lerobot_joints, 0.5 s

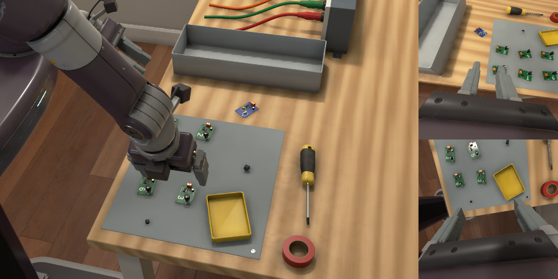R joints -22 17 43 90 40 28 76, 406 22 197, 2 33 -94, 100 0 3, 94. L joints 94 41 41 129 -70 -58 138, 224 359 143, 79 5 -61, 0 -100 -7, 32. Torso joints 798. Camera 621 -530 890, -18 67 -72, 97 24 -2
{"right_j1.pos": -21.5, "right_j2.pos": 16.6, "right_j3.pos": 42.7, "right_j4.pos": 90.1, "right_j5.pos": 40.1, "right_j6.pos": 27.8, "right_j7.pos": 75.9, "right_grip.pos": 100, "left_j1.pos": 94.4, "left_j2.pos": 40.6, "left_j3.pos": 40.6, "left_j4.pos": 129.2, "left_j5.pos": -69.6, "left_j6.pos": -58.1, "left_j7.pos": 137.9, "left_grip.pos": 34, "t1.pos": 798.5}

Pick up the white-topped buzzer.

{"right_j1.pos": -21.5, "right_j2.pos": 16.6, "right_j3.pos": 42.7, "right_j4.pos": 90.0, "right_j5.pos": 40.1, "right_j6.pos": 27.9, "right_j7.pos": 75.9, "right_grip.pos": 100, "left_j1.pos": 53.2, "left_j2.pos": 25.8, "left_j3.pos": 37.7, "left_j4.pos": 132.3, "left_j5.pos": -38.9, "left_j6.pos": -39.6, "left_j7.pos": 130.7, "left_grip.pos": 34, "t1.pos": 798.4}
